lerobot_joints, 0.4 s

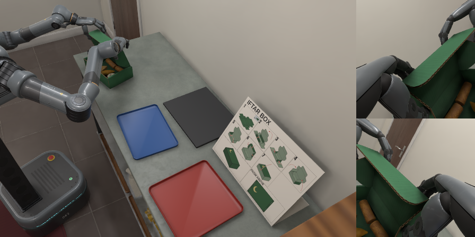R joints 30 70 -32 118 59 -36 29, 623 -176 189, 28 32 -91, 82 42 39, 60, tips 16 8 123, 27 85 125, 6 85 124, -16 85 121. L joints 36 36 -31 111 43 -54 22, 636 24 191, 24 -36 -90, -76 51 -41, 61, tips 16 -8 123, 27 -86 125, 6 -85 125, -16 -85 121. Torso joints 633. Base. Camera -158 -1345 1128, 50 47 -73, 69 -73 0
{"right_j1.pos": 29.9, "right_j2.pos": 70.4, "right_j3.pos": -32.0, "right_j4.pos": 118.5, "right_j5.pos": 58.8, "right_j6.pos": -35.8, "right_j7.pos": 28.7, "right_grip.pos": 63, "right_thumb_x.pos": 16.0, "right_thumb_y.pos": 8.1, "right_thumb_z.pos": 123.3, "right_index_x.pos": 27.0, "right_index_y.pos": 85.1, "right_index_z.pos": 124.7, "right_middle_x.pos": 5.6, "right_middle_y.pos": 84.8, "right_middle_z.pos": 124.2, "right_ring_x.pos": -16.0, "right_ring_y.pos": 84.7, "right_ring_z.pos": 121.0, "left_j1.pos": 36.0, "left_j2.pos": 36.2, "left_j3.pos": -31.2, "left_j4.pos": 110.8, "left_j5.pos": 43.3, "left_j6.pos": -53.8, "left_j7.pos": 21.9, "left_grip.pos": 63, "left_thumb_x.pos": 15.6, "left_thumb_y.pos": -8.0, "left_thumb_z.pos": 123.4, "left_index_x.pos": 27.1, "left_index_y.pos": -85.6, "left_index_z.pos": 124.7, "left_middle_x.pos": 5.6, "left_middle_y.pos": -85.1, "left_middle_z.pos": 124.6, "left_ring_x.pos": -16.0, "left_ring_y.pos": -85.4, "left_ring_z.pos": 120.9, "t1.pos": 632.9, "forward.pos": 0.0, "left.pos": 0.0, "turn_left.pos": 0.0}

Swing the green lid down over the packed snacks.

{"right_j1.pos": 12.4, "right_j2.pos": 65.7, "right_j3.pos": -27.0, "right_j4.pos": 124.6, "right_j5.pos": 34.3, "right_j6.pos": -26.5, "right_j7.pos": 33.4, "right_grip.pos": 62, "right_thumb_x.pos": 18.0, "right_thumb_y.pos": 9.3, "right_thumb_z.pos": 123.3, "right_index_x.pos": 26.8, "right_index_y.pos": 84.2, "right_index_z.pos": 124.6, "right_middle_x.pos": 5.6, "right_middle_y.pos": 84.6, "right_middle_z.pos": 124.2, "right_ring_x.pos": -15.8, "right_ring_y.pos": 84.2, "right_ring_z.pos": 121.0, "left_j1.pos": 23.0, "left_j2.pos": 35.7, "left_j3.pos": -32.9, "left_j4.pos": 118.1, "left_j5.pos": 28.8, "left_j6.pos": -42.8, "left_j7.pos": 20.2, "left_grip.pos": 61, "left_thumb_x.pos": 17.6, "left_thumb_y.pos": -9.8, "left_thumb_z.pos": 123.4, "left_index_x.pos": 26.8, "left_index_y.pos": -84.8, "left_index_z.pos": 124.8, "left_middle_x.pos": 5.6, "left_middle_y.pos": -84.9, "left_middle_z.pos": 124.6, "left_ring_x.pos": -15.8, "left_ring_y.pos": -86.1, "left_ring_z.pos": 120.9, "t1.pos": 632.8, "forward.pos": 0.0, "left.pos": 0.0, "turn_left.pos": 0.0}
